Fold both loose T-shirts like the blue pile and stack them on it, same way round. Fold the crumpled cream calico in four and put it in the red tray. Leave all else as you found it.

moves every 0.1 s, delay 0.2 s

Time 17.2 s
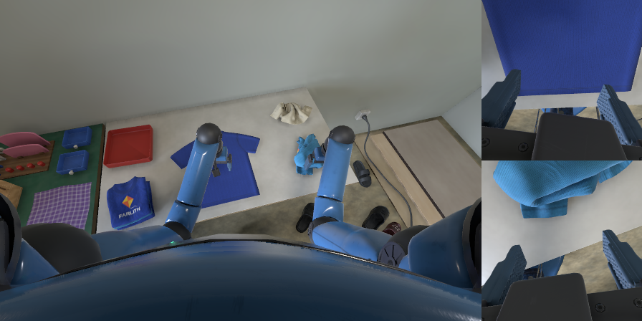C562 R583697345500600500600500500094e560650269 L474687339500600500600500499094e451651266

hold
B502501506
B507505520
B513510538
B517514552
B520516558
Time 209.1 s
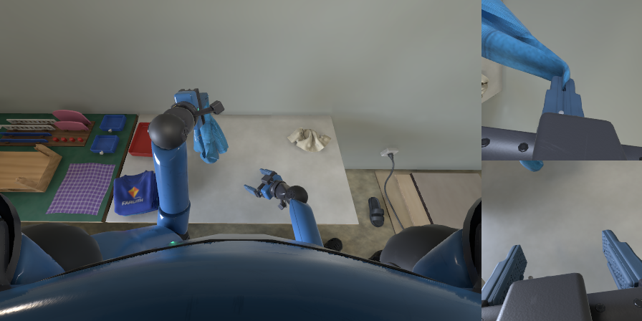C562 R513703333443562554568500573093e555651224 L470613364517544588491412546003e449651266

hold
hold
hold
hold
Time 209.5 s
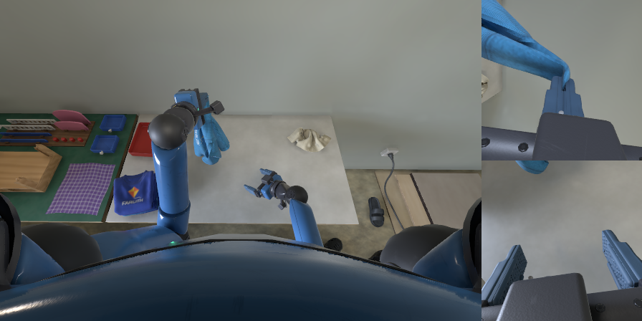C562 R513703333443562554568500573093e555651224 L470613364517544588491412546003e449651266

hold
hold
hold
hold
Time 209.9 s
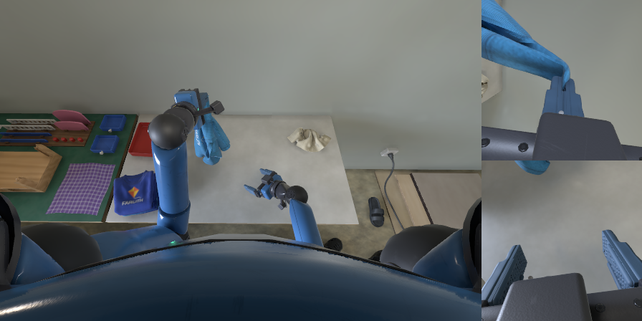C562 R513703333443562554568500573093e555651224 L470613364517544588491412546003e449651266

hold
hold
hold
hold
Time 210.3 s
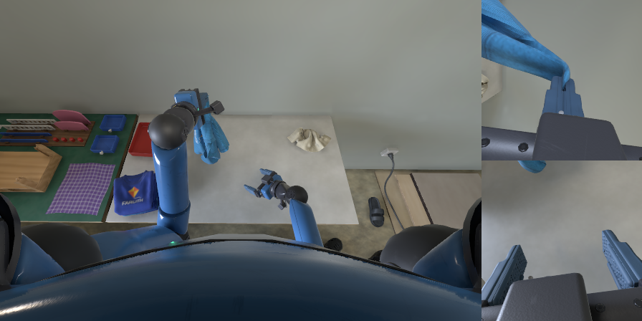C562 R513703333443562554568500573093e555651224 L470613364517544588491412546003e449651266

hold
hold
hold
hold
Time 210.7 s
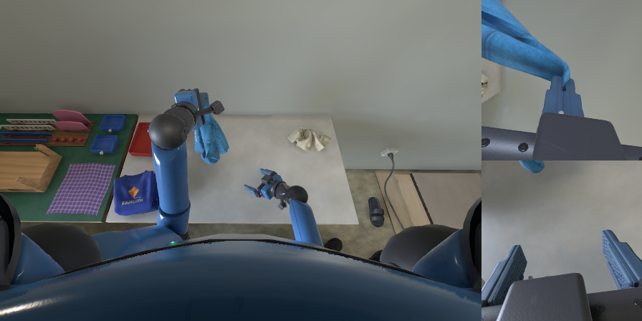C562 R513703333443562554568500573093e555651224 L470613364517544588491412546003e449651266

hold
hold
hold
hold
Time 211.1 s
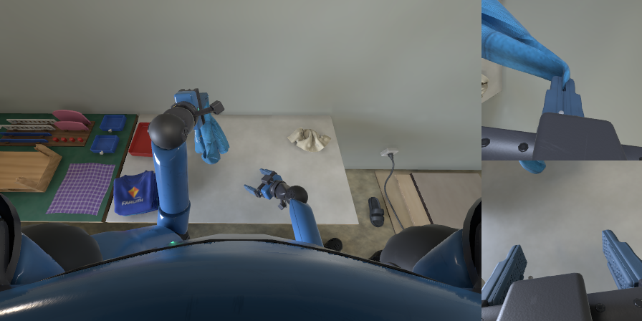C562 R513703333443562554568500573093e555651224 L470613364517544588491412546003e449651266

hold
hold
hold
hold
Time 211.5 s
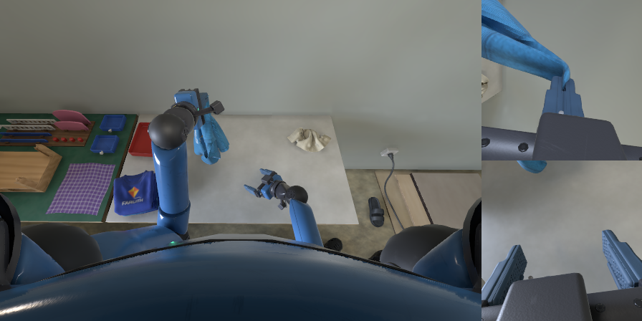C562 R513703333443562554568500573093e555651224 L470613364517544588491412546003e449651266

hold
hold
hold
hold
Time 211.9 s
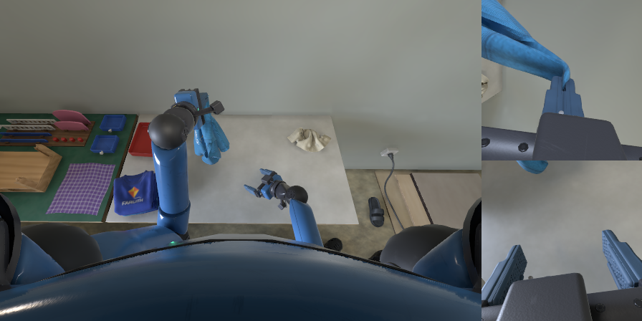C562 R513703333443562554568500573093e555651224 L470613364517544588491412546003e449651266

hold
hold
hold
hold
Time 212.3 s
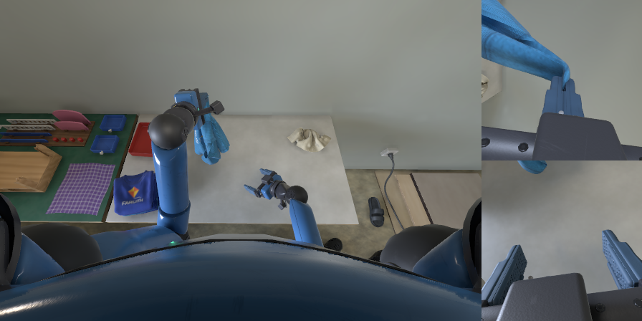C562 R513703333443562554568500573093e555651224 L470613364517544588491412546003e449651266

hold
hold
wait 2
R495502502501503501500 L504498501501500499500
R491504504503506502496 L510496502
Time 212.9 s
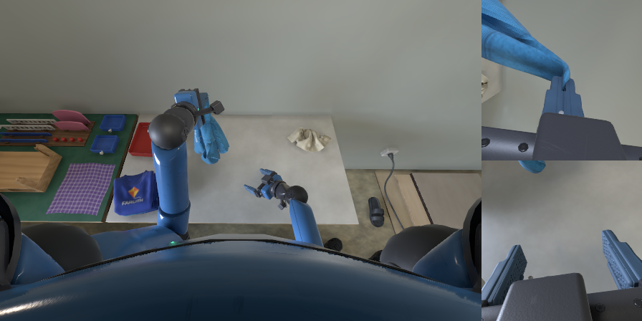C562 R513703333443562554568500573093e555651224 L470613364517544588491412546003e449651266

R487506505504510502500 L515495503500501498500
R485508506505514503492 L519495504500502498500
R484508506505513504500 L518494505501502498500
R486507506505512503500 L516495504501501498500
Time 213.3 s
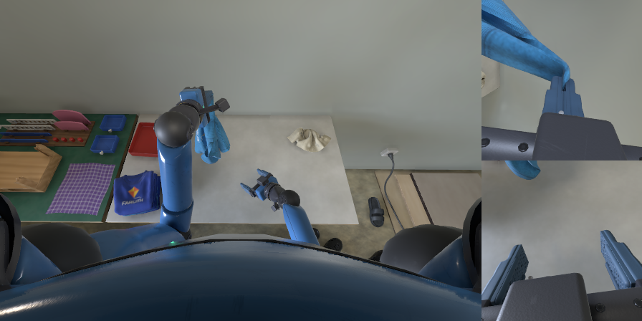C562 R508705335448558563577499564085e558651223 L475611365519543588490412546003e451651268

R488505506504511502497 L514496503501501498500
R490504504503508502500 L511496503
R491503503503507503500 L509496502500501499500
R492504503503507502500 L509497502500501499500
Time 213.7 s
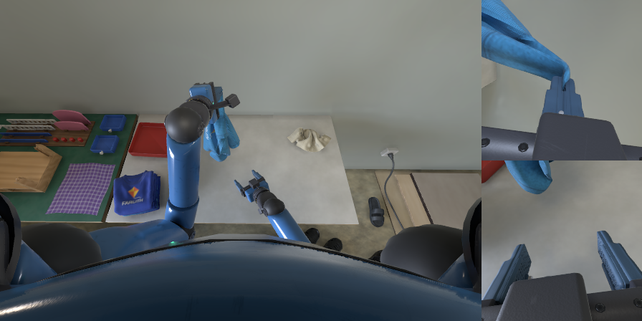C562 R502708338458551575587498550082e562651227 L482609367521541588488411544003e453650271

R492503503503506502500 L509497502
R492504503502507502500 L509497502501500499500
R491503503502507502497 L510497502501501498500
R494500502503505502500 L507498501
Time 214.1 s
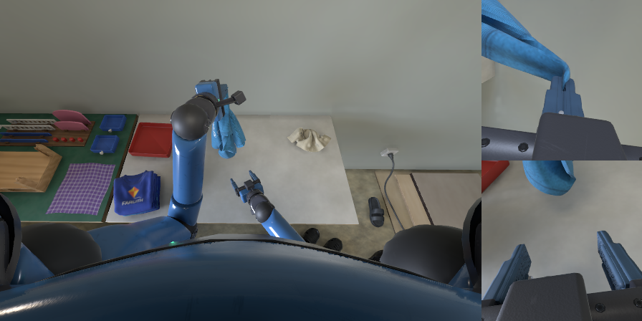C562 R499710339464547581591499542082e563652231 L486608368523541588488411544003e455649273

R498500501
R500500500500500500497 L500499500
R500499500500500500497
hold
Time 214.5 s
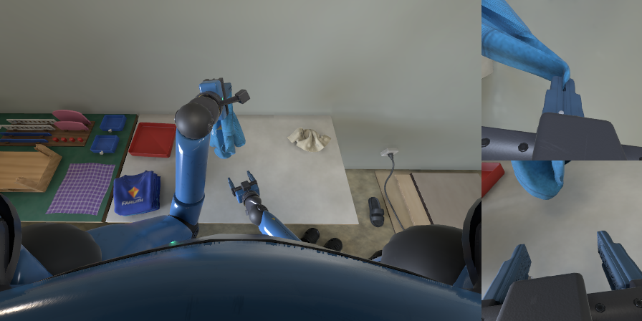C562 R496710340468544584593500536080e562652234 L488608369524540588487411544003e456649273

hold
hold
hold
hold
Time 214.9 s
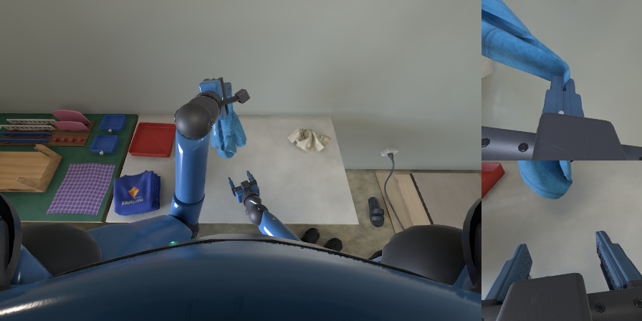C562 R496710340468544584593500536079e562652234 L488607369524540588487411544003e456649274

hold
hold
hold
hold
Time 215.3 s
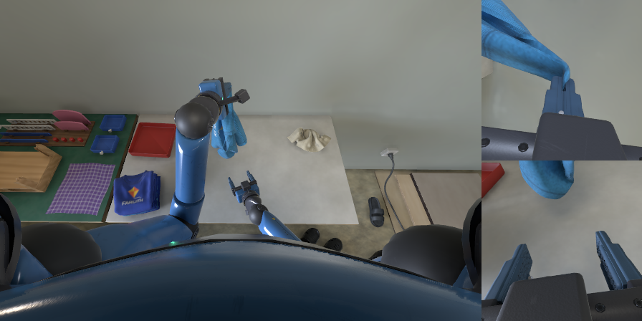C562 R496710340468544584593500536079e562652234 L488607369524540588487411544003e456649274

hold
hold
hold
hold
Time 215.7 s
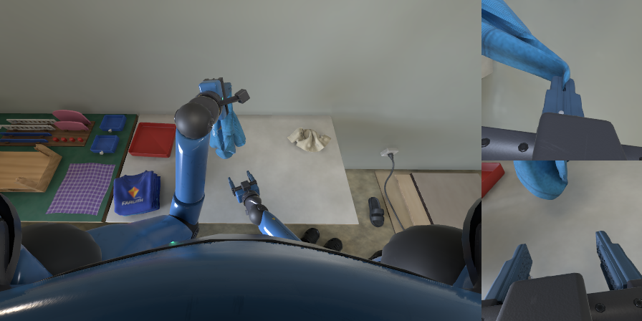C562 R496710340468544584593500536079e562652234 L488607369524540588487411544003e456649274

hold
hold
hold
hold
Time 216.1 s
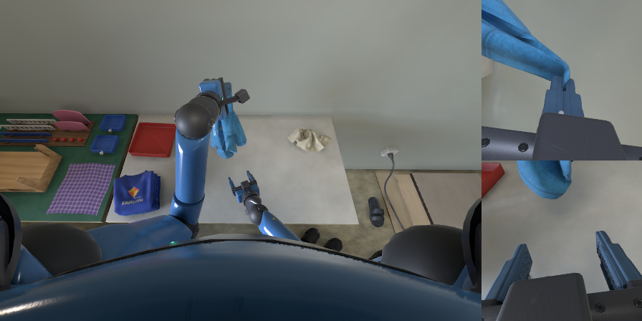C562 R496710340468544584593500536079e562652234 L488607369524540588487411544003e456649274

hold
hold
hold
hold
hold
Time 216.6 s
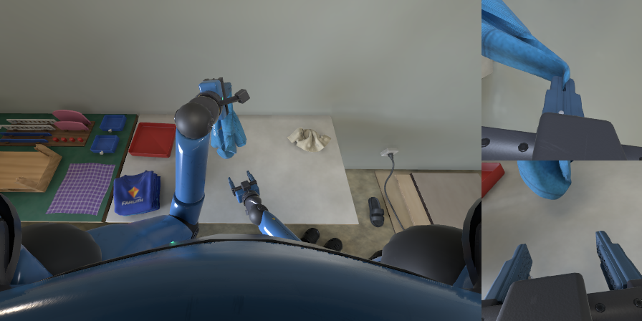C562 R496710340468544584593500536079e562652234 L488607369524540588487411544003e456649274

hold
hold
R501500501498499499500
R502499502495499498495
R502499504492498497500
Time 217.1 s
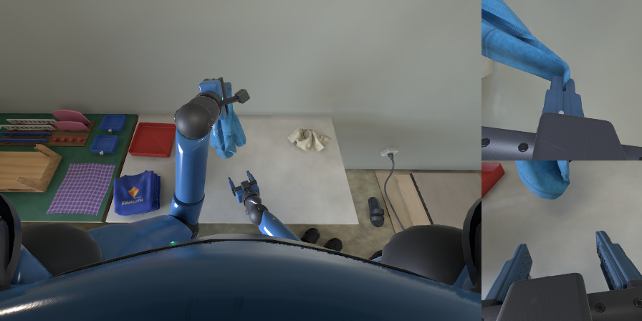C562 R496710340467544584593500536079e562652234 L488607369524540588487411544003e456649274

R501499504490496496491
R501499505490495495500
R501500506491495495496
R501500507493492497500
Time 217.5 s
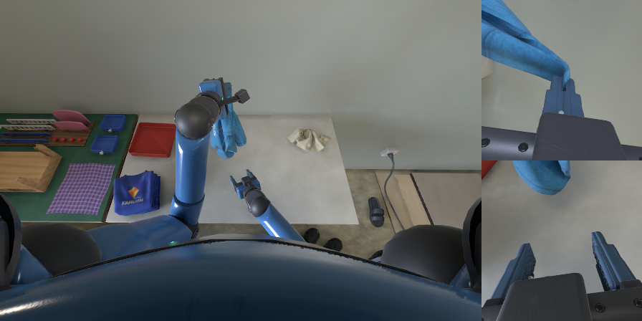C562 R497710342467556576592500540070e561652234 L488607369524540588487411544003e456649274

R501499508496489498497
R501499510497488498500
R501499511497488498497
R501499512498488498500
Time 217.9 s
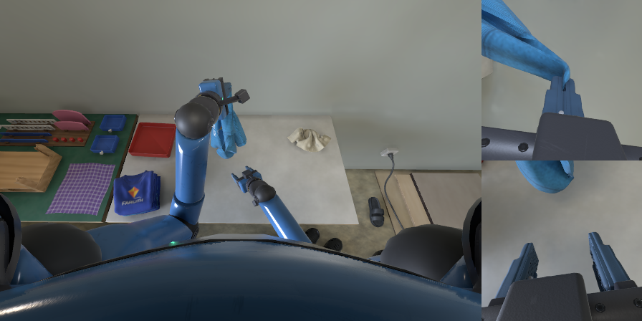C562 R498710345460564566586500552063e557653237 L488607369524540588487411544003e456649274

R500499511499488499496
R498499511501489501500
R498499512503490504497
R498499511504490505500
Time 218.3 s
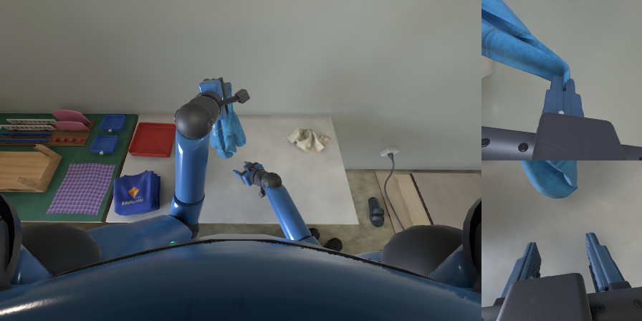C562 R498709350450566556575500566056e554653243 L488607369524540588487411544003e456649274

R497498512504489505497
R496498511504489504500
R496498511504490504500
R496499509504492504500
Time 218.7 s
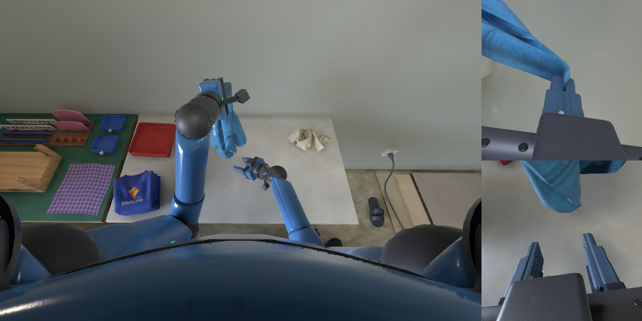C562 R497709356437559551563501577050e552653250 L488607369524540588487411544003e456649274

R497499507503494503500
hold
R499499500500499500497
R499500499500500500497
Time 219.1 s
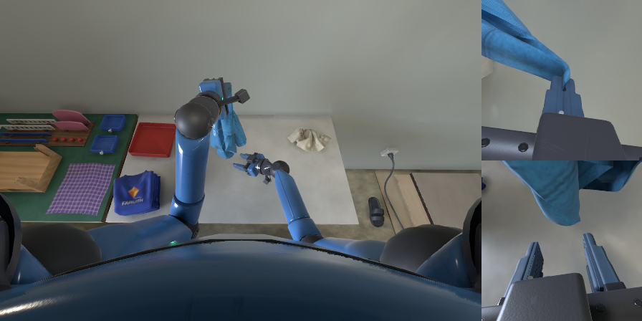C562 R495708359429553546554500584050e551653257 L488607369524540588487411544003e456649274

hold
hold
hold
hold
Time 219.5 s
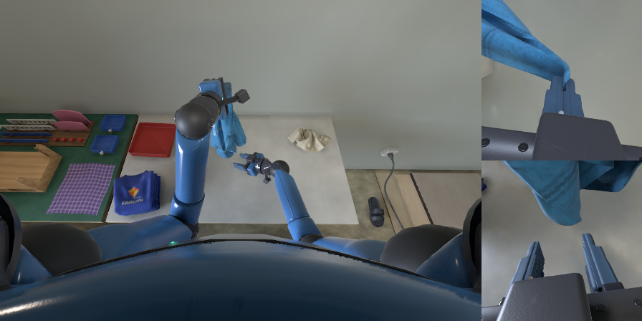C562 R495708360429553546554500584047e550653257 L488607369524540588487411544003e456649274

hold
R500501502500498501500
R500502506500495501497
R500502511501492502500
R499503513501490502500
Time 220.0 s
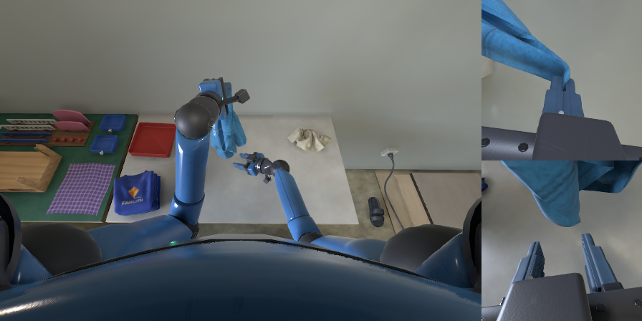C562 R495709360428553545553500585047e550653258 L488607369524540588487411544003e456649274

R499503512501490503500
R499503510501490503496
R499503507501492502500
R498502505501494501500
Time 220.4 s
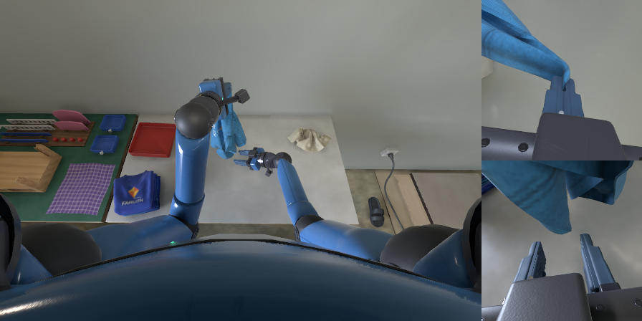C562 R495710365420549534540501592040e550650270 L488607369524540588487411544003e456649273

R496502504
R493502504
R489503503
R486502504
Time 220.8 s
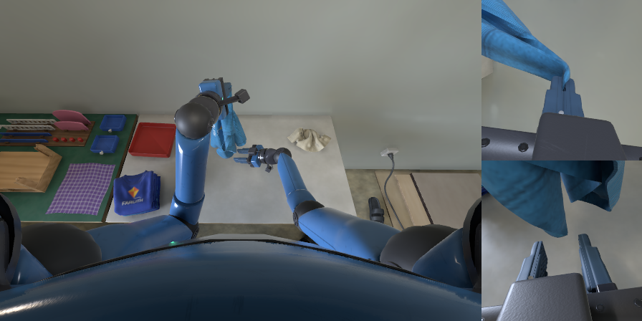C562 R493711368416547529533500595040e549647280 L488607369524540588487411544003e456649274

R484502503
R483502502
R485501501
R489500500
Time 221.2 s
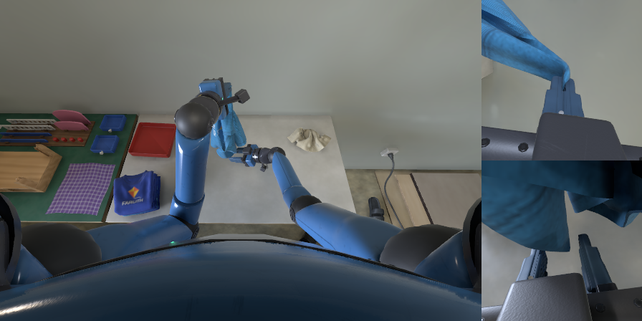C562 R487713369417547529533500595040e547645283 L488607369524540588487411544003e456649274

R494500499
hold
hold
hold
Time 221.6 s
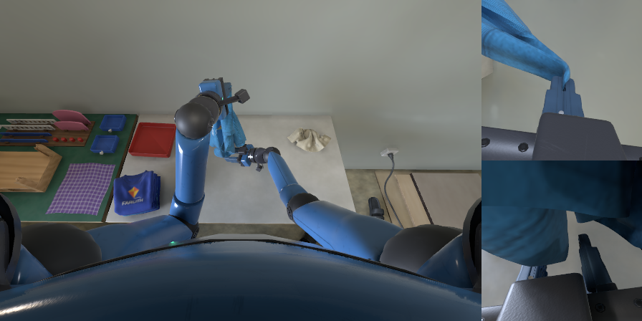C562 R483713369417547529533500594040e545644285 L488607369524540588487411544003e456649274

hold
R500500500
hold
hold
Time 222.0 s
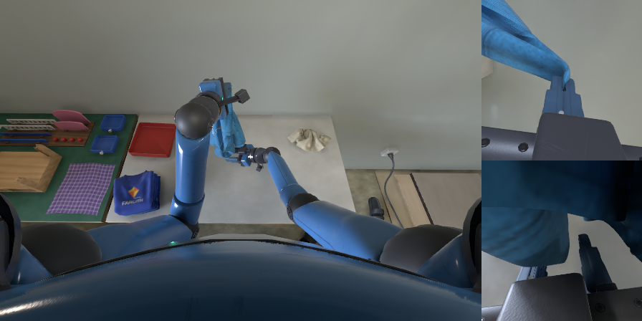C562 R483713369417547529533500594040e545644285 L488607369524540588487411544003e456649274

hold
hold
hold
hold
hold
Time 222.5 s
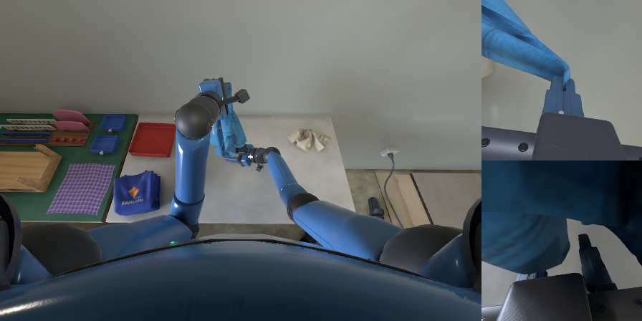C562 R483713369417547529533500594040e545644285 L488607369524540588487411544003e456649274

hold
hold
hold
hold
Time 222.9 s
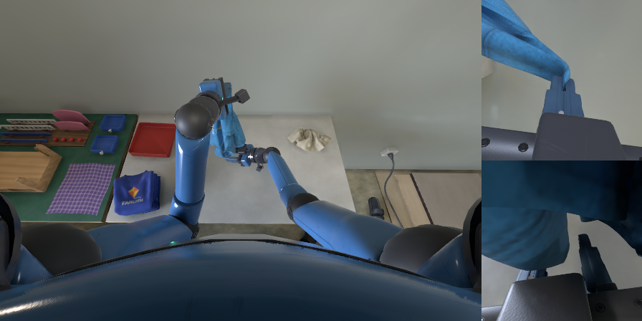C562 R483713369417547529533500594040e545644285 L488607369524540588487411544003e456649274

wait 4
R500500500500500500495
hold
hold
hold
R500499500500500500495
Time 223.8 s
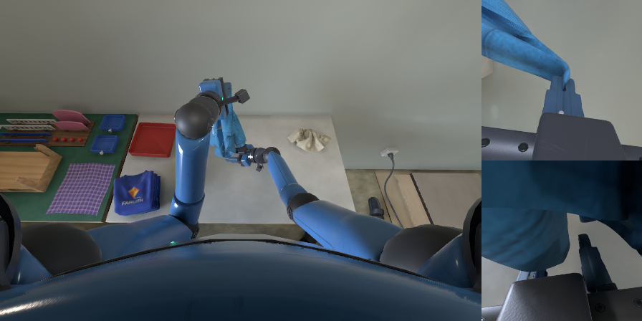C562 R483713369417547529533500594040e545644285 L488607369524540588487411544003e456649274

hold
R500500499500500500495
hold
R500500500500500500495
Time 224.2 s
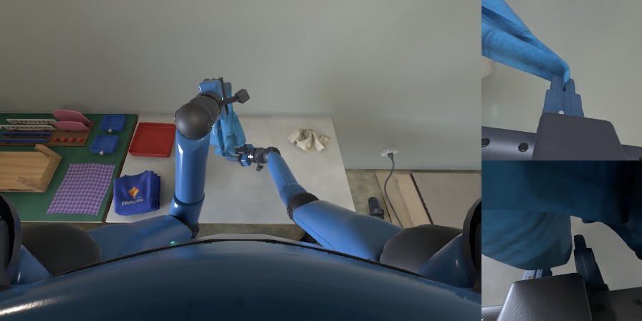C562 R483713370417547529533500594030e545644285 L488607369524540588487411544003e456649274

hold
R500499500500500500495
hold
R500500500500500500495
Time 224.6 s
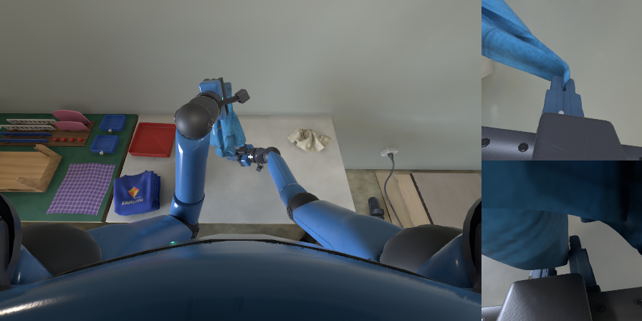C562 R483713369417547529533500594020e545644285 L488607369524540588487411544003e456649274

hold
R500499500500500500497
hold
R500500499500500500497
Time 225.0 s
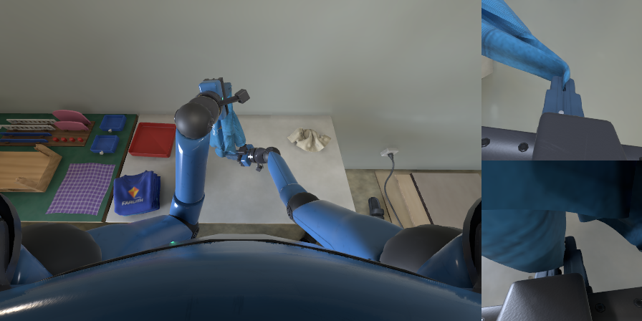C562 R483713370417547529533500594010e545644285 L488607369524540588487411544003e456649274

hold
hold
hold
hold
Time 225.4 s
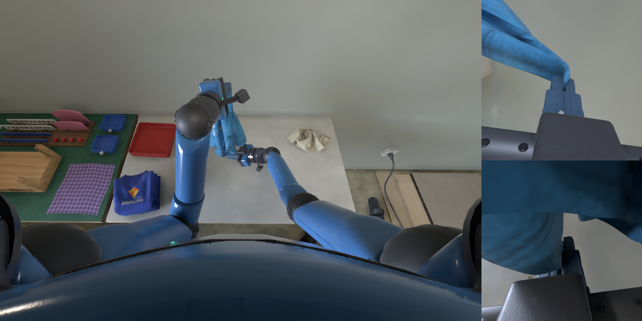C562 R483713369417547529533500594007e545644285 L488607369524540588487411544003e456649274

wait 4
R508496500502500498500 L497500499
R517492500503501496500 L493500500499500499500
R526488498505502493500 L489501500498501498500
R532484498506502491500 L486501499498502497500
R534482498507501490500 L485502499498502497500
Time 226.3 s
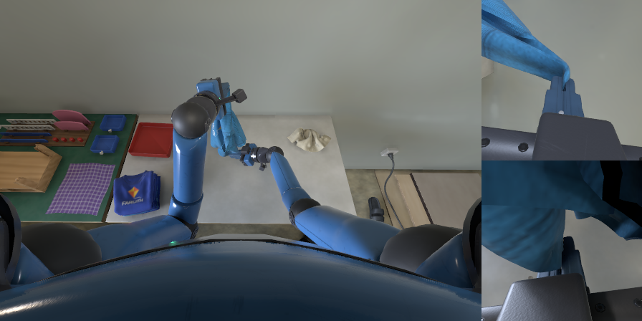C562 R488711369419550531534496594007e547646281 L486608369525541588486412545003e456649273

R533481499507501490500 L485503499498502497500
R532480499507502490500 L484504500497502498500
R532479499507502491500 L484504501497502498500
R532479499506502491500 L484504501497502497500
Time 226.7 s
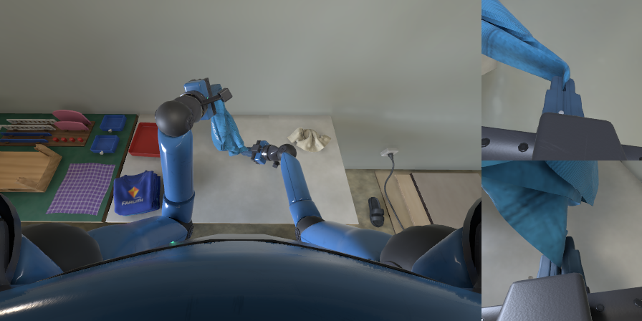C562 R503703369428558538534481592007e550650270 L480609369529543586484414549003e452649274

R531478500506502491500 L484506500497502497500
R530476500506501492500 L483507499497502497500
R531475500506501492500 L483508499497503496500
R530475499506502492500 L483510500497503496500
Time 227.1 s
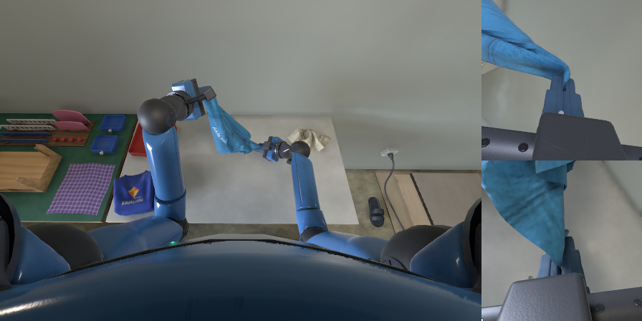C562 R517693368438563546533468589007e552652262 L473612369534545582482417553003e448649274

R529474499506502492500 L483511501496502497500
R529472500506501492500 L482512500496502497500
R528471500506501492500 L482512500496503497500
R525471500505501492500 L483512500496503497500
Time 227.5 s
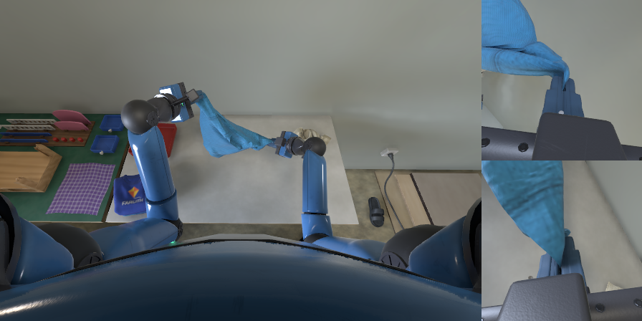C562 R531681368447566553530456584007e554653258 L465616369540547578480421558003e444650272

R522470500505502493500 L483511500497502497500
R520469500506502492500 L483512500496502497500
R518469500507502491500 L484511500496503497500
R516467500507502491500 L484510500496503498500
